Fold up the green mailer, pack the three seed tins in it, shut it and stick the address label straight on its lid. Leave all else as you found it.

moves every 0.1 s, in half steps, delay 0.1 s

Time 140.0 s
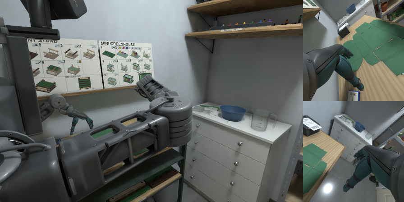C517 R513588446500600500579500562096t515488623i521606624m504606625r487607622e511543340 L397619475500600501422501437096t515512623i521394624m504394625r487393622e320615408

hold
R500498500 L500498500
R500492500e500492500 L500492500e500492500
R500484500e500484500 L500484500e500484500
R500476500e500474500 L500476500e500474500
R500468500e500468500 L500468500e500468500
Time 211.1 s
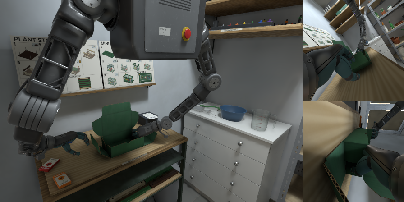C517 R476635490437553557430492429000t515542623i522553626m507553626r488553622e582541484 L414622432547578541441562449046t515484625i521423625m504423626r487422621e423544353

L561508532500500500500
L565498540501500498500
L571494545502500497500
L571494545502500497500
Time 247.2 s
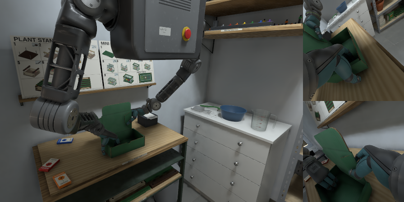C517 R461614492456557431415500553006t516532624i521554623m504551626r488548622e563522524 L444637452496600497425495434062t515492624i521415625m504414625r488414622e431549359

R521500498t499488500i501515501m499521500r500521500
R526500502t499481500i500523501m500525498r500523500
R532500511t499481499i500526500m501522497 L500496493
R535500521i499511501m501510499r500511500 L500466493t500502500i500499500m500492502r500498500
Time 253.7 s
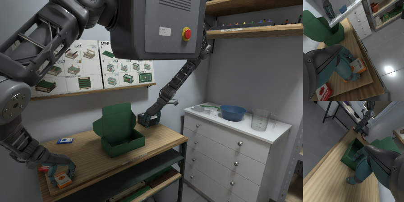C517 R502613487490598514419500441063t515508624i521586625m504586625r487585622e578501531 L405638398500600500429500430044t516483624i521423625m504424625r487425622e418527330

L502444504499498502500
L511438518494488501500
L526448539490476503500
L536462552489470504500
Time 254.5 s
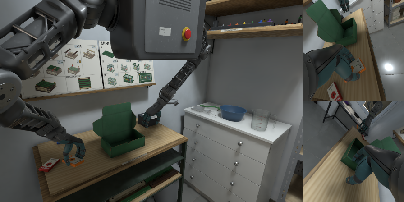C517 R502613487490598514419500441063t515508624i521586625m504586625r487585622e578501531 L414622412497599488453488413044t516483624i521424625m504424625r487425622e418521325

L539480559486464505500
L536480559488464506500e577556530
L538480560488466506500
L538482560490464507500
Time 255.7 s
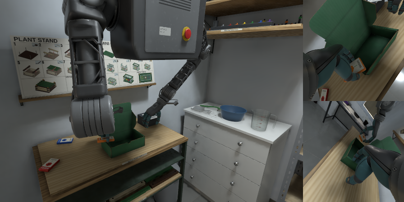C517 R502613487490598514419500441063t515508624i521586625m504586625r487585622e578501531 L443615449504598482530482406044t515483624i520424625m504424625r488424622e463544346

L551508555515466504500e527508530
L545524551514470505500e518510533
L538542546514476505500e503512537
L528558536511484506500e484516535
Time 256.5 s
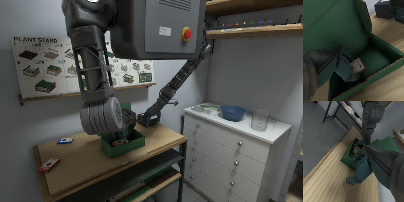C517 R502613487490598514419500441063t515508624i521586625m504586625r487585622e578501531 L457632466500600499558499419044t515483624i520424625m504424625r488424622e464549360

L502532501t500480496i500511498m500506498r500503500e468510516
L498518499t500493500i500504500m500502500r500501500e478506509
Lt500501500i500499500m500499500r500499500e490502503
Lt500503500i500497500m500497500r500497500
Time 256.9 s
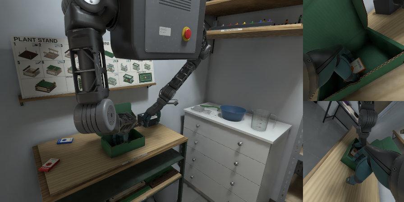C517 R502613487490598514419500441063t515508624i521586625m504586625r488585622e578501531 L457637467500600500558500419046t515484625i521424625m504424625r487424622e458551364

Lt500504500i500495500m500495500r500495500
L500500500500498500500t500506500i500493500m500493500r500493500
Lt500504500i500493500m500495500r500495500
Lt500501500i500497500
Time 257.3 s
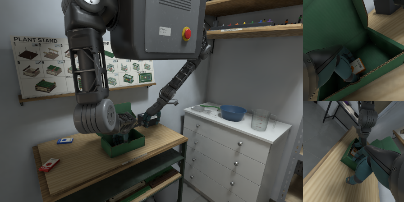C517 R502613487490598514419500441063t515508624i521586625m504586625r487585622e578501531 L457637467500600500559500419057t515490625i521417625m504418625r487418622e458551364

Li500501500
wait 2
L500470500e474500491
L498438499t500506500i500494500m500494500r500493500e465498479
L490424493500498500500t500507500i500493500m500493500e477494471
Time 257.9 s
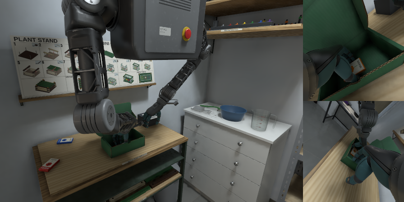C517 R502613487490598514419500441063t515508624i521586625m504586625r487585622e578501531 L457635467500600500559500419058t515490624i521417625m504416625r487417622e456551363

L485428479498494499500
L463450455498486499500m500498500
L440474433500480500500r500499500
L431486419500476500500
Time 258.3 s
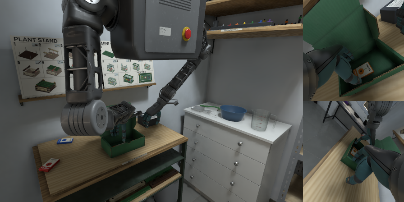C517 R502613487490598514419500441063t515508624i521586625m504586625r487585622e578501531 L453621462500600500563500422071t515496625i521410625m504410625r487410622e453549355

L431486419500474500500e483468435
L430486420499474502500e482468440
L427488424499474502500e483466445
L422496430500474500500e483470455
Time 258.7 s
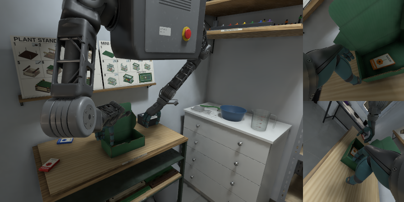C517 R502613487490598514419500441063t515508624i521586625m504586625r488585622e578501531 L438617445500600500576500435072t515497624i521410625m504410625r487409622e449542341

L416502442500474500500e481478469
L408512459499474502500e480490487
L406520473499476502500
L404524481500476500500
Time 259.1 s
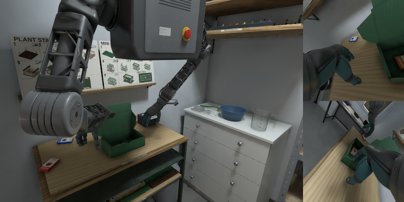C517 R502613486490598514419500441063t515508624i521586625m504586625r487585622e578501531 L421618432500600500587500451072t515497624i521410625m504410625r487409622e445538334

L404524481500476500500
L404524481499476502500
L404524481499476502500e475512521
L406524483499476502500
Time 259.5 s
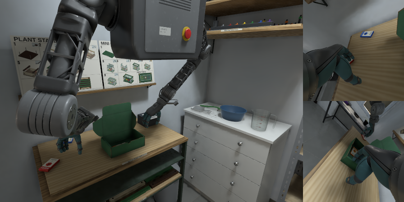C517 R502613487490598514419500441063t515508624i521586625m504586625r487585622e578501531 L400623428500600500594500467072t515497624i521410625m504410625r487409622e441539337

L409522482500478500500
L422520484500482500500
L440514488499486502500
L468508493499492502500
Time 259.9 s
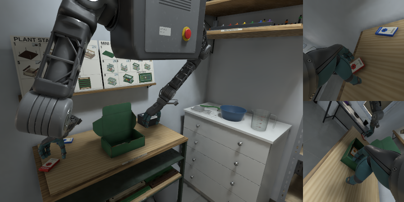C517 R502613487490598514419500441063t515508624i521586625m504586625r487585622e578501531 L381628424501600500598500482072t515497624i521410625m504410625r487409622e436542341

L490504497500496500500
hold
hold
L502518501
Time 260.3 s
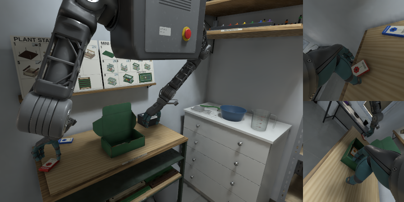C517 R502613487490598514419500441063t515508624i521586625m504586625r487585622e578501531 L377629424500600500599500486072t515497624i521410625m504410625r487409622e435543343

L502536501
L502546501
L500540500e497508518
L500524500
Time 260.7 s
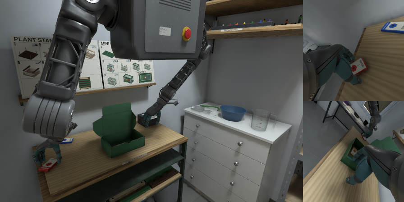C517 R502613487490598514419500441063t515508624i521586625m504586625r487585622e578501531 L377635424500600500599500486072t515497624i521410625m504410625r487409622e436544346

L500508497
L501502498
Lt500495500i500506500m500506501r500505500
Lt500489500i500512500m500512501r500511500
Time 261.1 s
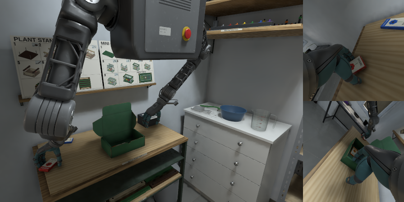C517 R502613487490598514419500441063t515508624i521586625m504586625r487585622e578501531 L377638424500600500599500486071t515497624i521410625m504410625r487409622e435545347

Lt500489500i500512500r500511500
Lt500489500i500512500m500512500r500512500
Lt500490500i500511500m500513500r500512500
Lt500499500i501500500m500509500r500505500
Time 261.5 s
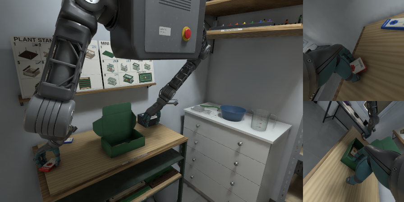C517 R502613487490598514419500441063t515508624i521586625m504586625r487585622e578501531 L376638424499600500599501486050t515486625i521423625m504419626r487421622e435545347

Lt501492499i500504499m500499499r500502499
Lt501480496i500508498m500499498r500502499
Lt502473494i499514497m500502498r501504499
Lt501476495m500505499r501504499
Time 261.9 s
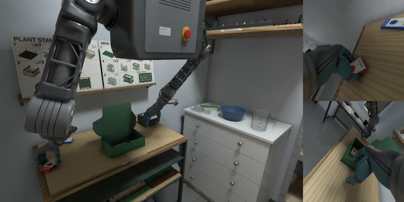C517 R502613487490598514419500441063t515508624i521586625m504586625r487585622e578501531 L377638424500600500599500486046t515484624i521424625m504422625r487424622e435545347

Lt501474494i500518497m500509499
Lm500508499
hold
L503498500
L504472501
L509444502500502500500
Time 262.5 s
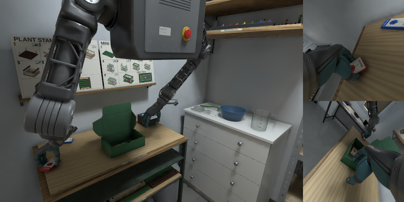C517 R502613487490598514419500441063t515508624i521586625m504586625r487585622e578501531 L377638424500600500599500486044t516483624i521424626m504424625r488424622e436545347

L531438505500508500500
L560448510498516499500
L589462518498522499500e517482468
L602470521500524500500e520484470
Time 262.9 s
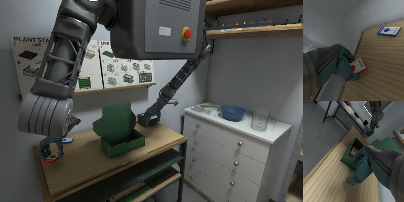C517 R502613487490598514419500441063t515508624i521586625m504586625r487585622e578501531 L384626425500600500598500481044t516484624i521424626m504424625r488424622e437541341

L606476521501526498500
L607478520501526498500
R500500500 L608476523500526500500
L608476523500528500500
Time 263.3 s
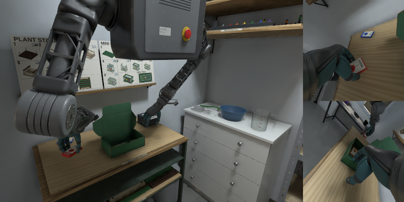C517 R502613486490598514419500441063t515508624i521586625m504586625r487585622e578501531 L406621429500600500593500463044t516484624i521424626m504424625r488424622e442538335

L603480532501528498500e517498498
L599484541501528498500e514508511
L592490558500528500500t500474493e517520528
L586496569500528500500e516530542
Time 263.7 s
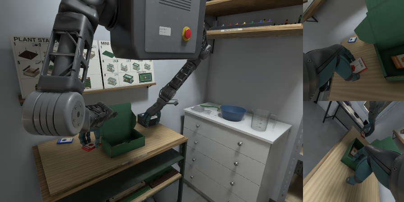C517 R502613486490598514419500441063t515508624i521586625m504586625r487585622e578501531 L428616436500600500583500445044t516484624i521424626m504424625r488424622e447538335

L579500578501528498500e513534552
L575504580501528498500e512532558
L570510577500526500500
L562520571500524500500
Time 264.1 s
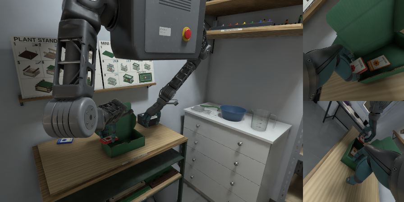C517 R502613486490598514419500441063t515508624i521586625m504586625r488585622e578501531 L445616452500600500570500429044t515484624i521425626m504424625r488424622e451545345

L546540556501518498500
L529556541501510498500
L519556529501506498500
L513548520
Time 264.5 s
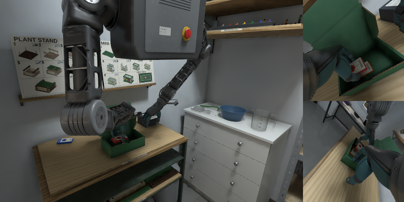C517 R502613486490598514419500441063t515508624i521586625m504586625r488585622e578501531 L455624464500600500560500420044t515484624i521425626m504424625r488424622e454550358

L504540508500502500500
L500532503t500480497i499513498m500505499r500502500
L498520499t500493499i500504499m500502499r500501500
Lt500501500i500499500m500499500r500499500
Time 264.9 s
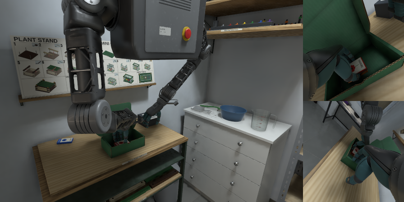C517 R502613486490598514419500441063t515508624i521586625m504586625r487585622e578501531 L457633467500600500559500419045t515484624i521425626m504424625r488424622e455551363

Lt500503500i500497500m500497500r500497500
Lt500504500i500495500m500495500r500495500
Lt500505500i500493500m500493500r500494500
L500500500t500503500i500495500m500496500
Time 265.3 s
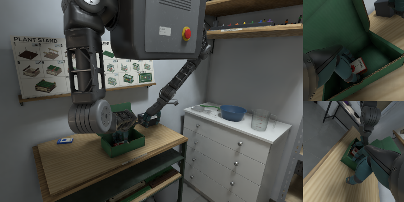C517 R502613486490598514419500441063t515508624i521586625m504586625r487585622e578501531 L457634467500600500559500419051t515487624i521422626m504421625r487421622e455551363

Lt500501500
hold
Lt500499500
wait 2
L500468500e493498490
L497438498t500506500i500494500m500494500r500494500e475498479
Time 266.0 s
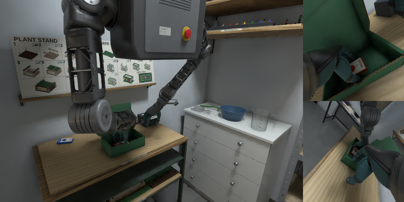C517 R502613486490598514419500441063t515508624i521586625m504586625r487585622e578501531 L457634467500600500559500419057t515489624i521417626m504417625r487417622e455551363

L483434480495502496500t500507500i500493500m500493500r500492500e461494469
L464446461489506494500r500494500e451488459
L445462440486510492500
L435476427483512490500
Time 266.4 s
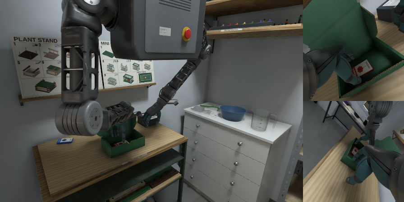C517 R502613487490598514419500441063t515508624i521586625m504586625r487585622e578501531 L454621463502600497557496418070t515495624i521411626m504411625r487410622e448550357

L428482422481512489500
L427484424481512489500
L426484425481512489500
L424486428482512491500
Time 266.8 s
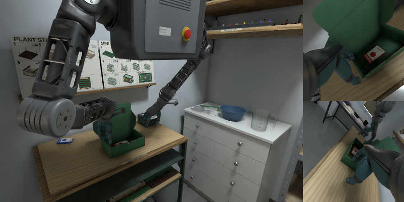C517 R502613487489598514419500441063t515508624i521586625m504586625r487585622e578501531 L439617446509598484549481415071t515496624i521410626m504410625r487410622e432543345

L413494446486512492500
L403504463489514494500e417454491
L395512484497514498500
L396518500500514500500
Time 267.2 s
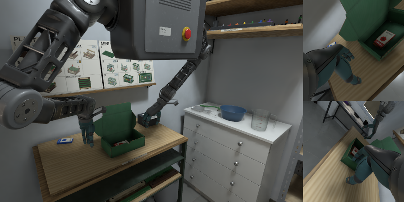C517 R502613486489598514419500441063t515508624i521586625m504586625r487585622e578501531 L422615434512595472539470413071t515496624i521410626m504410625r487410622e415533340

L405522524504512501500
L413522547510512503500
L424524566514510505500
L432526574515508506500
